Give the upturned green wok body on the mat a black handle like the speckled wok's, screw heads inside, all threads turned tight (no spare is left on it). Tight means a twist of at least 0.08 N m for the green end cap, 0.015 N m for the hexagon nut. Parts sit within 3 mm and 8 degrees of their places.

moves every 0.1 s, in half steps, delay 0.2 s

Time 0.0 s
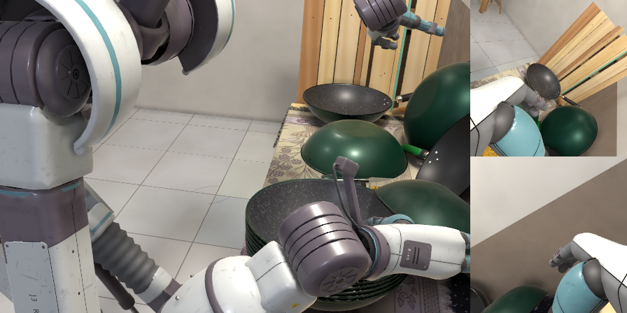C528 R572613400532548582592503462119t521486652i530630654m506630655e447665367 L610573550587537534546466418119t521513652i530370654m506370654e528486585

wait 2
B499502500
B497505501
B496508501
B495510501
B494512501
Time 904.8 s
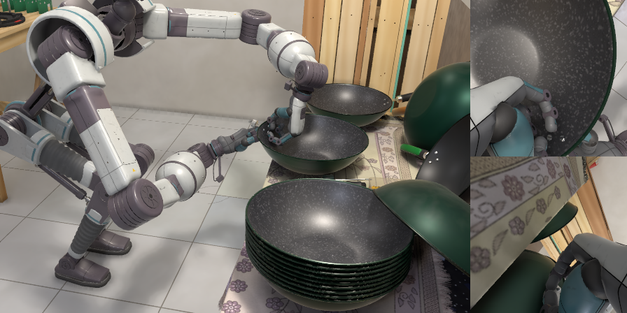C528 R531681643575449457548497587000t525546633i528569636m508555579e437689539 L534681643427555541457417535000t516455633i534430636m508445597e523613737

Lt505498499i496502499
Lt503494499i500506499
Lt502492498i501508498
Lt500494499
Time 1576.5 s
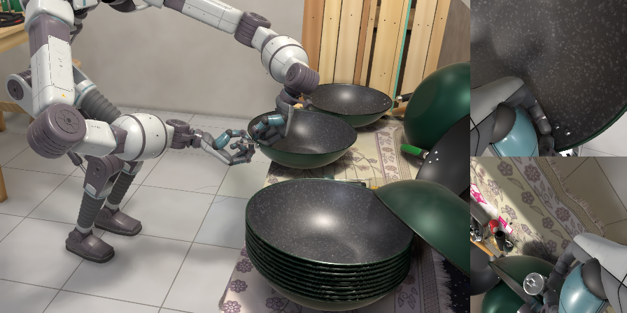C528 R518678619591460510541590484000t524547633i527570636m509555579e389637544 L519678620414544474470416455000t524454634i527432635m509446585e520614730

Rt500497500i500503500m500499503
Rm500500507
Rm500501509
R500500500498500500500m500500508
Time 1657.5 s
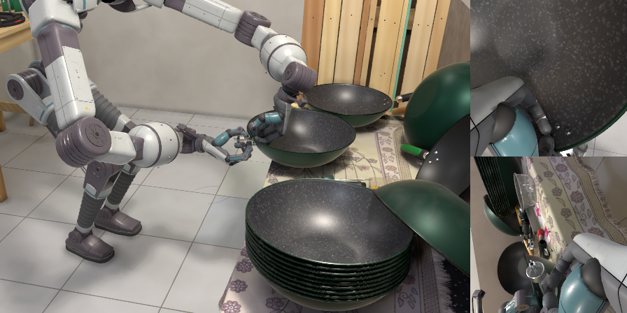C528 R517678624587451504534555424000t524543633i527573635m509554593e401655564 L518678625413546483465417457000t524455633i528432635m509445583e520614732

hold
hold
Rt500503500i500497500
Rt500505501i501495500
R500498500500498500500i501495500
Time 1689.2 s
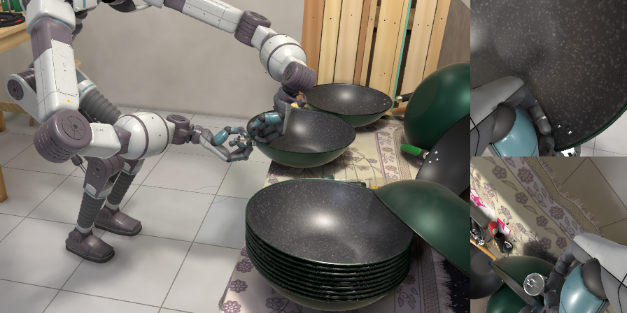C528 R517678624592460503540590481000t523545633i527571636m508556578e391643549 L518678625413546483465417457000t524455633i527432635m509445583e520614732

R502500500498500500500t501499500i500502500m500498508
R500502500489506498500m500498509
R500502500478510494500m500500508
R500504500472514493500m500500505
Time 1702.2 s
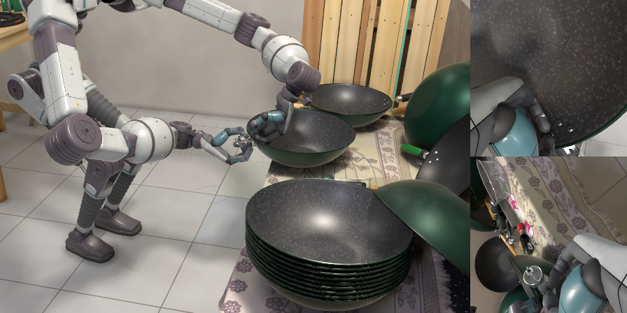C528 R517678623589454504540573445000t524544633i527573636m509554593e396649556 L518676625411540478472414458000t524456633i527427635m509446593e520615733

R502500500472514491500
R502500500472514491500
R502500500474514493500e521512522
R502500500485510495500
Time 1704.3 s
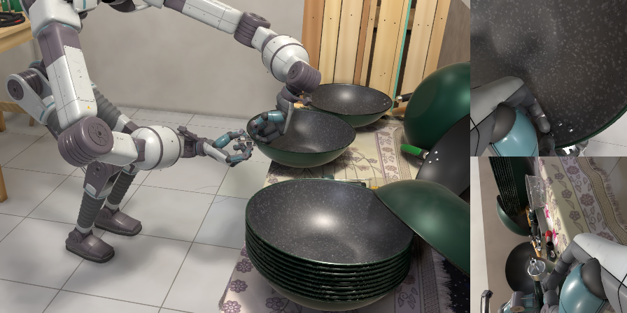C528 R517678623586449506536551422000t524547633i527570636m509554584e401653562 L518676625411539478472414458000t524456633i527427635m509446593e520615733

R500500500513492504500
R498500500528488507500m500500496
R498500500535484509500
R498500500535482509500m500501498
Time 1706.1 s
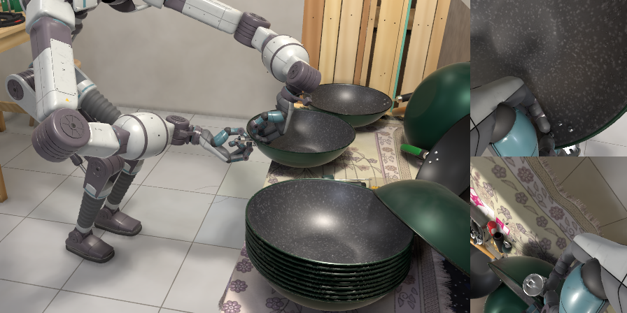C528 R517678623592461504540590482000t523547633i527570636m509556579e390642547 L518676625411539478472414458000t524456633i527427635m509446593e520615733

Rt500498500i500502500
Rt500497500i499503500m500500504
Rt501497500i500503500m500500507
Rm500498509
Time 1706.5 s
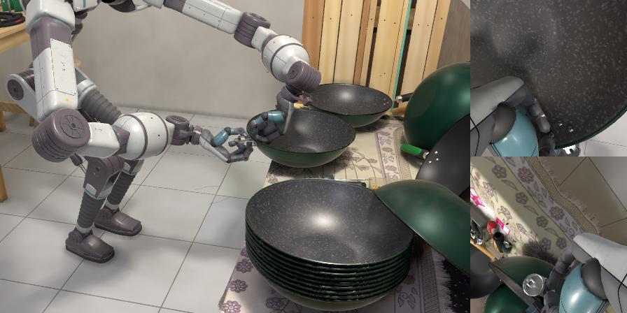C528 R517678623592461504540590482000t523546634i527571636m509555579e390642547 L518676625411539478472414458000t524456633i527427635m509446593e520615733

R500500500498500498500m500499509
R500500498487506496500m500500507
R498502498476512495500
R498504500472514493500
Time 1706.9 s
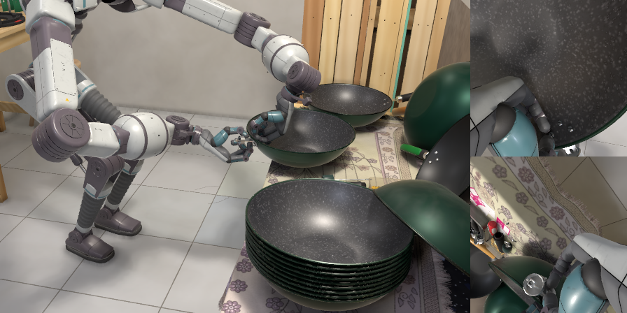C528 R517678623591460505540589478000t524543633i527573636m509553590e391642548 L518676625411540478472414458000t524456633i527427635m509446593e520615733

R500502502472514491500m500501501e521518522
R500500500472514491500
R502500500474514493500
R500502500474514493500
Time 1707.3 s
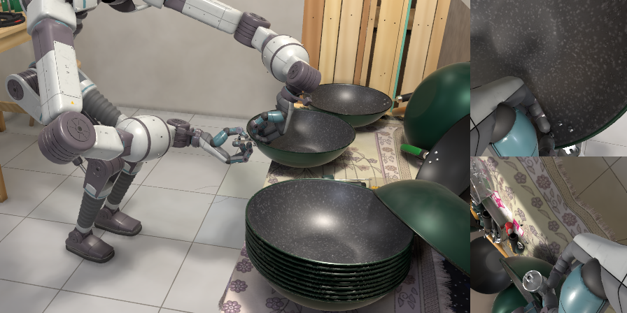C528 R516678623590456505541581458001t524543633i527574636m509554592e395646553 L518676625411540478472414458000t524456633i527427635m509446593e520615733

R502500500472514491500
R502502500472514491500
R502502502472514491500
R502500500472514491500
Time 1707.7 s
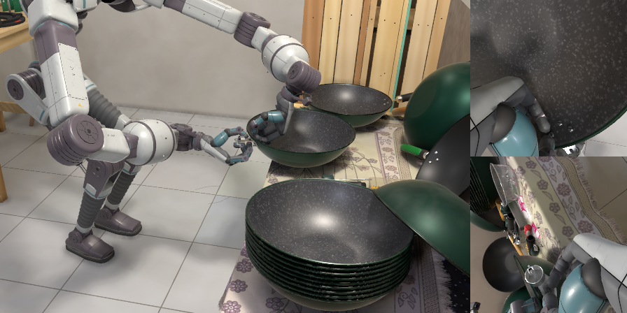C528 R517678623588452506540566436001t524543634i527573636m509555593e398650558 L518676625411540478472414458000t524456633i527427635m509446593e520615733

R502498500474514493500
R502500500485510495500
hold
R500500500500500500500
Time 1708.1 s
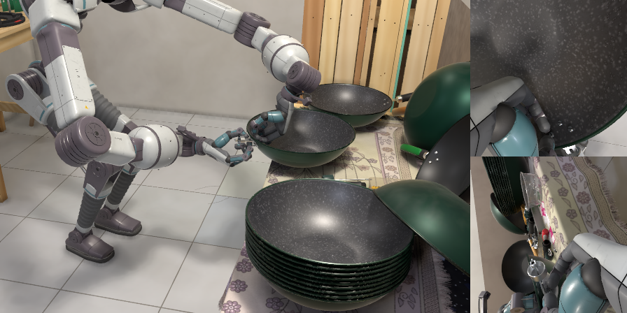C528 R517678623586450506536551422001t524543634i527573636m509555593e401653562 L518676625411540478472414458000t524456633i527427635m509446593e520615733

Re505494495
hold
hold
R500500500t500502500i500498500
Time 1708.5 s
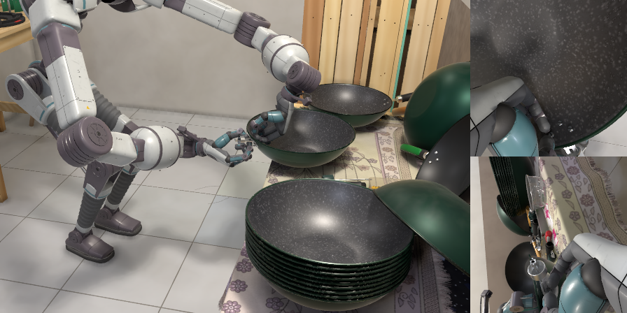C528 R517678623586450506536551422001t524543634i527573636m509555593e401653562 L518676625411540478472414458000t524456633i527427635m509446593e520615733

Rt500505500i500495500
Ri500494500
Rt500505500i501494500
Rt500504500i500499500
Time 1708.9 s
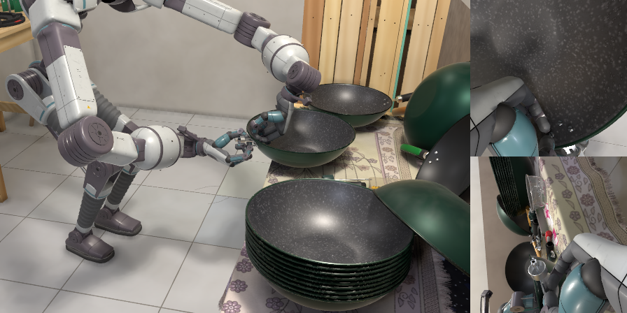C528 R517678623586450506536551422000t524547634i527570636m509555593e401653562 L518676625411539478472414458000t524456633i527427635m509446593e520615733

Rt500502498i500497498
Rt501504496i501495496m500500496
Rt501506496i502492495
R500500500m500500496
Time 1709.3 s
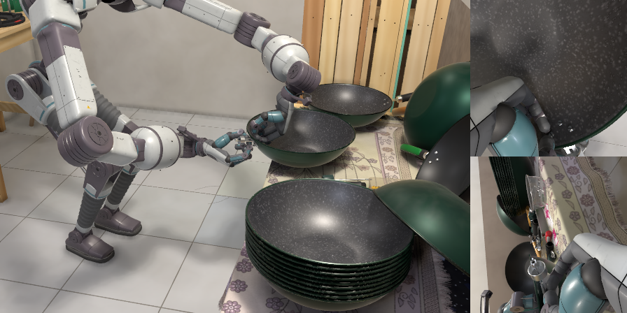C528 R517678623586450506536551422000t524547634i527569636m509555592e401653562 L518676625411540478472414458000t524456633i527427635m509446593e520615733

Rm500500496
Rm500500496
Rm500500496
R500500500502498500500m500500496
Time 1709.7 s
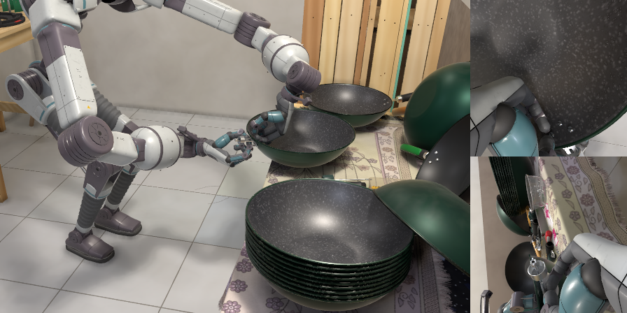C528 R517678623586450506536551422000t524547633i528569636m509555586e401653562 L518676625411539478472414458000t524456633i527427635m509446593e520615733

R500500500515492503500
R498498500528488507500m500500496
R498498500533484510500
R498498500533484510500
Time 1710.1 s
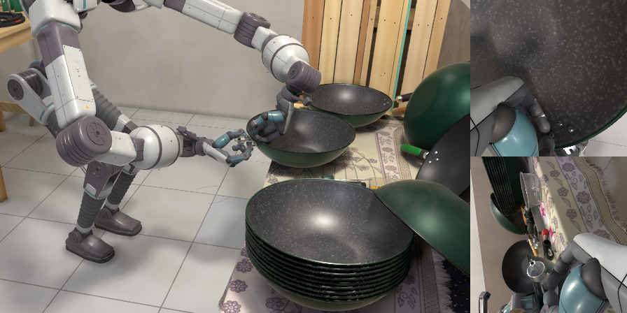C528 R517678623587451505539562432000t524547633i528569636m509555581e400652560 L518676625411539478472414458000t524456633i527427635m509446593e520615733

R498498500535484509500m500501498
R498500500535482509500
R500498500535482509500e484470469
R500498500535482509500
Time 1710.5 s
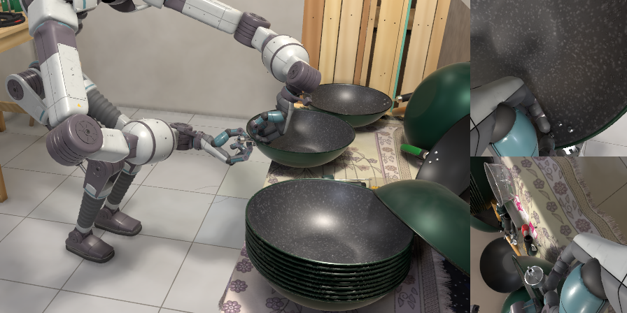C528 R517678623590456504541580456000t523547634i528569636m509556579e395648554 L518676625411539478472414458000t524456633i527427635m509446593e520615733

R498498500533482510500
R500498500530484508500
R500500500520490506500t504507496
R500500500
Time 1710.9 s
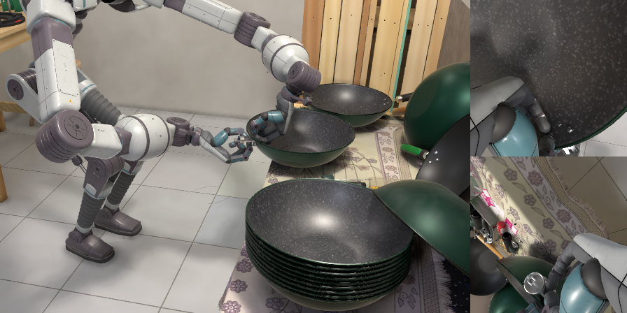C528 R517678623592460504540590481000t522547633i528569636m509556579e391642548 L518676625411539478472414458000t524456633i527427635m509446593e520615733

Ri501493497
Ri501493496
Rt503506497
Rt501503499i500497499
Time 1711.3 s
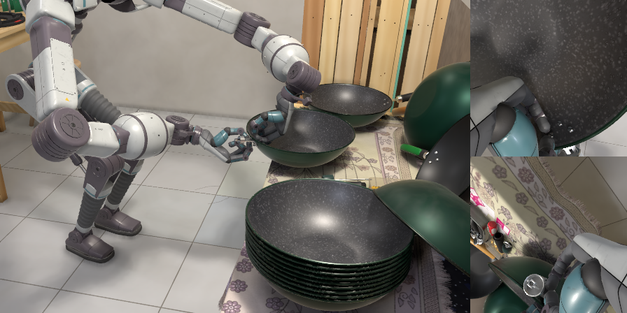C528 R517678623592461505539590482000t523547633i528569636m509556579e390641547 L518676625411539478472414458000t524456633i527427635m509446593e520615733

Rt499500500i500501500
Rt500499500
hold
Rt501498500i500502500
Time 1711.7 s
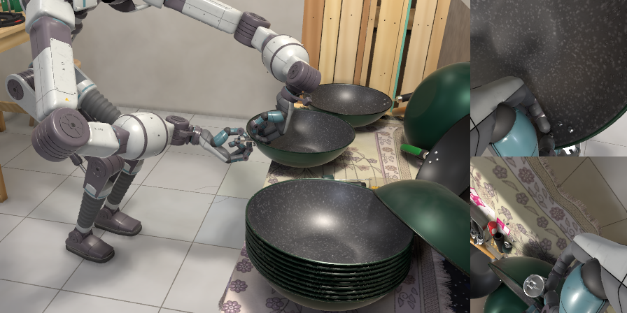C528 R517678623592461505539590482000t523547633i528569636m509556579e390641547 L518676625411540478472414458000t524456633i527427635m509446593e520615733

Rt500497500i499504500m500499506
Rt501498500m500498509
Ri499502499m500498509
Rm500500507
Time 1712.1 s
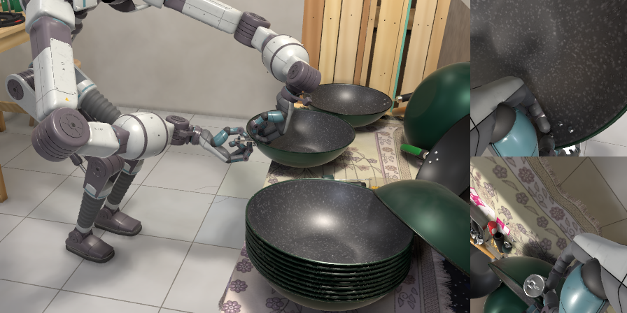C528 R517678623592461505539590482000t524544633i527573636m509554586e390641547 L518676625411539478472414458000t524456633i527427635m509446593e520615733

Rm500501505
R500500500491504498500m500501504
R498502500480510494500
R498504500474512493500
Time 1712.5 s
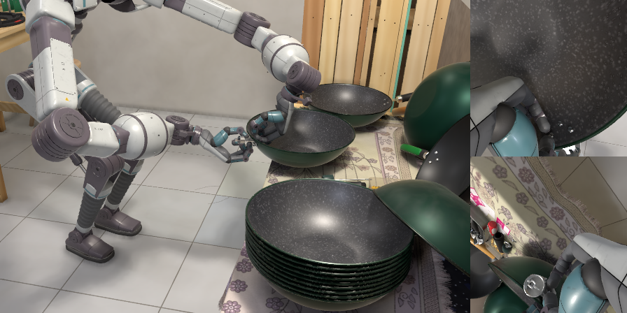C528 R517678623591460505540589477000t524543633i527573635m509555592e391642548 L518676625411540478472414458000t524456633i527427635m509446593e520615733

R500502500472514491500
R500500498472514491500e521518522
R500502500472514493500
R502500500472514491500
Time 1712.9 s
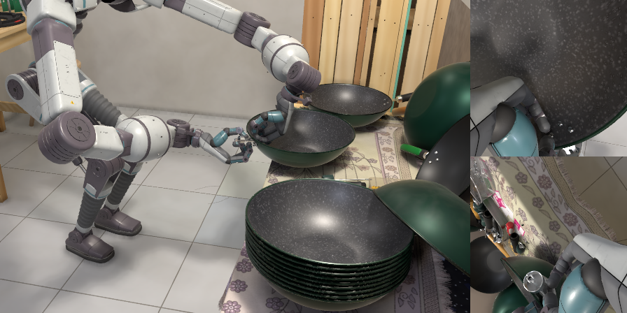C528 R516678623590456505541581458000t524543633i527573635m509555592e394646552 L518676625411540478472414458000t524456633i527427635m509446593e520615733

R502500502472514491500
R502500500472514491500
R502502500472514493500
R502502500474514493500
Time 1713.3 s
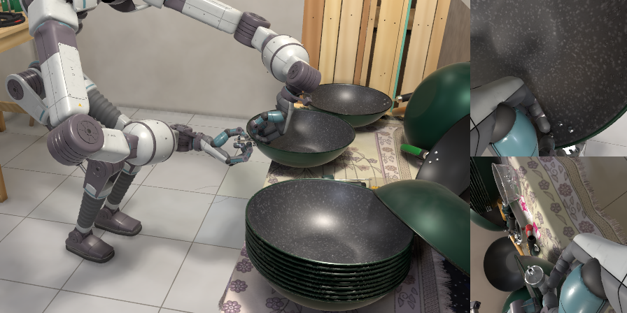C528 R516678623588453506540567437000t524543633i527573635m509555592e397650557 L518676625411540478472414458000t524456633i527427635m509446593e520615733

R502500500474514491500
R502500502480510494500e518508517
hold
hold
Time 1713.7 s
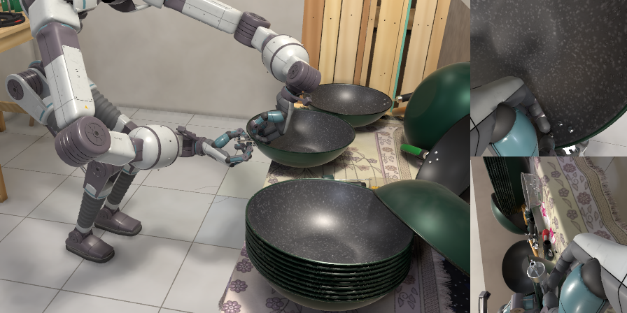C528 R517678623586450507536551422000t524543633i527573635m509555592e401653561 L518676625411540478472414458000t524456633i527427635m509446593e520615733

hold
Rt500501500
R500500498t500504500i500496500
Rt500505500
Ri501495500
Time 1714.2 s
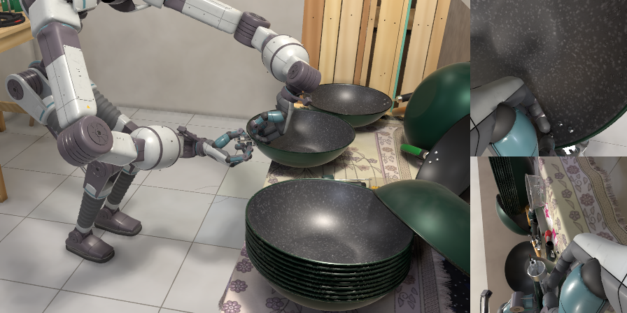C528 R517678623586450507536551422000t524544633i527573635m509555592e401652561 L518676625411539478472414458000t524456633i527427635m509446593e520615733

Rt500499499i500495500
Rt500501499i500498499
Rt501504497i501496497m500500498
Rt501508496i501495496m500499496
Rt501508496i501494496
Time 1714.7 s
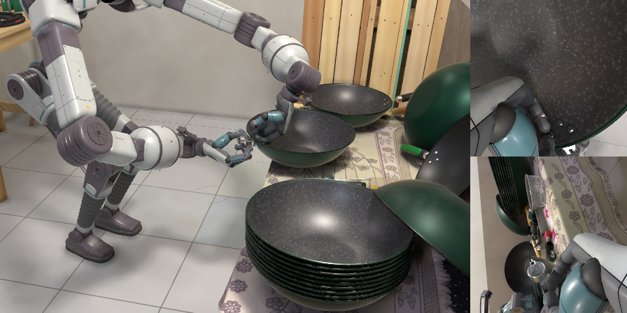C528 R517678622586450507536551422000t524546633i527569636m509555592e401652561 L518676625411539478472414458000t524456633i527427635m509446593e520615733

Ri501493496m500500496
Rm500500496
Rm500500496
Rm500500496
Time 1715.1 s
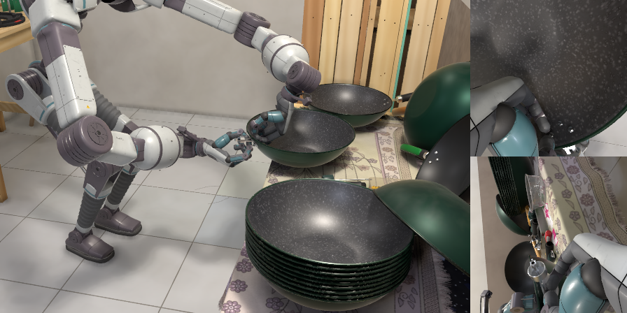C528 R517678622586450507536551422000t524546633i527569635m509554588e401652561 L518676625411539478472414458000t524456633i527427635m509446593e520615733

L502506498503500493500
Rm500500496 L501512494505500487500
L497508495
Rm500500497 L495504497501500496500
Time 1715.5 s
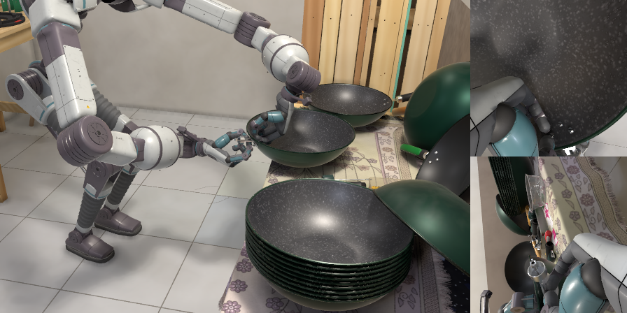C528 R517678622586450507536551422000t524546633i527569635m509554583e401652561 L519678624413544479468416456000t524456633i527427635m509446593e520615732

Rm500501498 L496502499
hold
L498500498
Li500500501
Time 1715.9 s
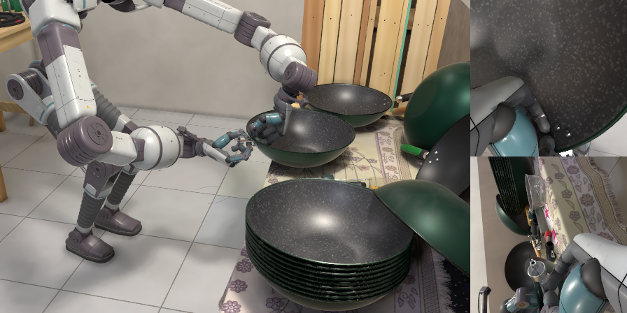C528 R517678622586450507536551422000t524546633i527569635m509555579e401652561 L518678624414546479467417456000t524456633i527427635m509446593e520615732

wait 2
Lt500497500i500503500
Lt500495500i501505500
Li501505500
Lt500501500i501505500
Lt500499499i500502499
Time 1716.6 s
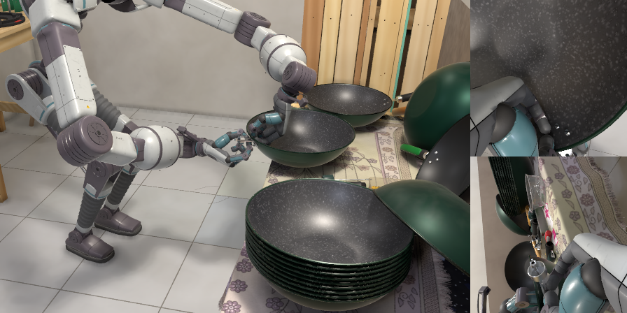C528 R517678622586450507536551422000t524546633i527569635m509555579e401652561 L518678623414546479466417456000t524454634i527431636m509446593e520614732

Lt500497497i500503497m500500496
Li500502498
Lt501495498i501503498
Lm500500496
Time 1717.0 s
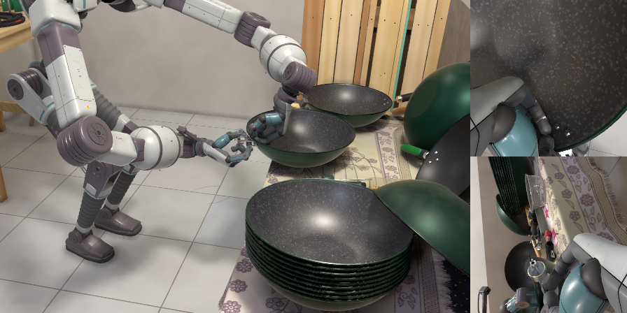C528 R517678622586450507536551422000t524546633i527569635m509555579e401652561 L518678623414546479467417456000t524455633i527431635m509446589e520615732

Lm500500496
hold
Lm500500496
hold
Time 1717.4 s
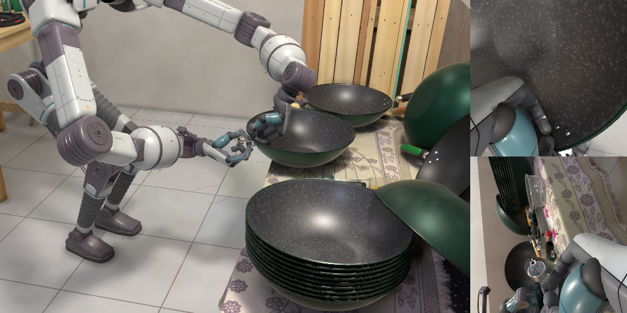C528 R517678622586450507536551422000t524546633i527569635m509555579e401652561 L518678624414546479467417456000t524455633i528431635m509446585e520615732

hold
R500500502513494504500 Lm500499498
R498500502528486507500
R498498500535484509500
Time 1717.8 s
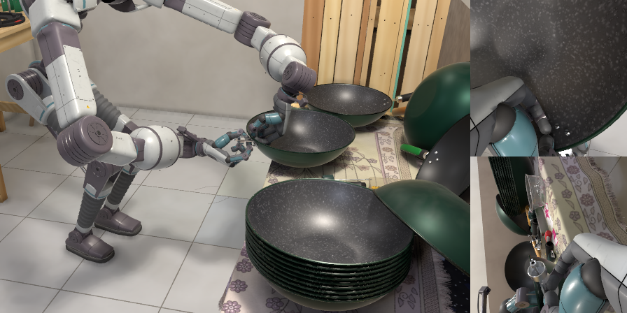C528 R517678623586450506537554425000t524546633i527569635m509555579e400652561 L518678624414546479467417456000t524455633i528431635m509445582e520615732

R498498500533484510500
R500498500520490506500
R500500500
hold
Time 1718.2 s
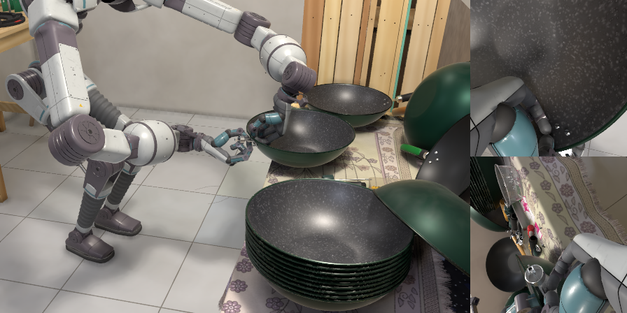C528 R517678623588454505540571442000t523546633i527569635m509555579e397649556 L518678624414546479467417456000t524455633i528431635m509445581e520615732

hold
R500500500515492503500
R500500500530486508500e489478474
R498498500533484510500
R498498500533484510500
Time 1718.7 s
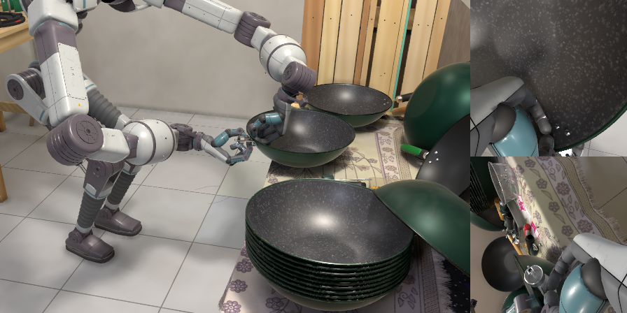C528 R517678623589455505541576450000t523547633i527569635m509555579e395647553 L518678624414546479467417456000t524455633i528431635m509445581e520615732

R500498498535484509500t502507498i501492496m500501499
R500498498532484508500
R500498498520490506500
hold
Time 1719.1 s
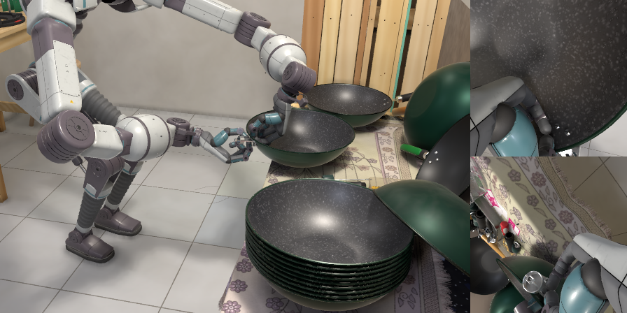C528 R517678623591459504541588476000t523547633i527569635m509556579e391642548 L518678623414546479467417456000t524455634i528431635m509445581e520615732

R500500500500498500500
hold
hold
Rt502505498i501494496
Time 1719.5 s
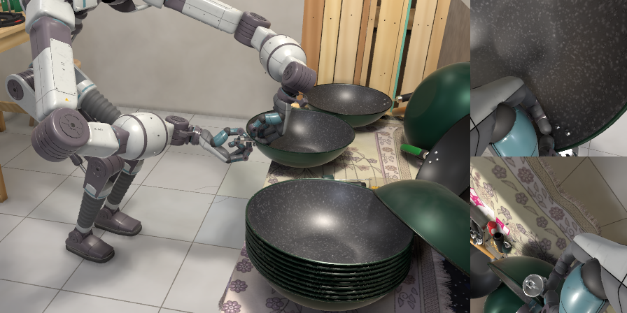C528 R517678623592460505540590482000t523547633i527569636m509556578e390641547 L518678623414546479467417456000t524455634i528431635m509445581e520615732

Rt501502499i501498499
Rt500499500i500501500
hold
Rt500498500
Rt500497500i499503500m500499503
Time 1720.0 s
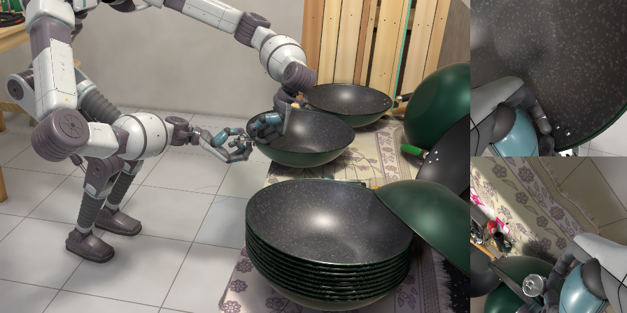C528 R517678623592460505540590482000t523547633i527570636m509556578e390641547 L518678623414546479467417456000t524455634i528431635m509445581e520615732

Rm500498508
Rt501498500m500498509
Rm500499509
Rm499500507
R500500500498500500500
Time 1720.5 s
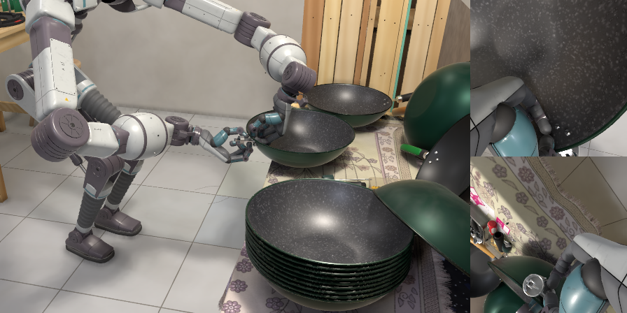C528 R517678623592460505540590482000t524544633i527573636m509554588e390641547 L518678623414546479467417456000t524455634i528431635m509445581e520615732

R500500498487506498500
R500502498476512495500
R500504500472514491500m500500501
R500502502472514491500e521520522
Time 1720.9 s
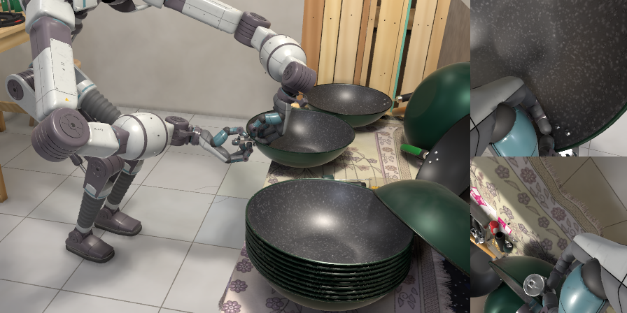C528 R516678623591460505540588475000t524543633i527573636m508554592e391643549 L518678623414546479467417456000t524455634i528431635m509445581e520615732

R500500500474514491500
R502500500474514491500
R500502500472514493500
R502500500472514491500
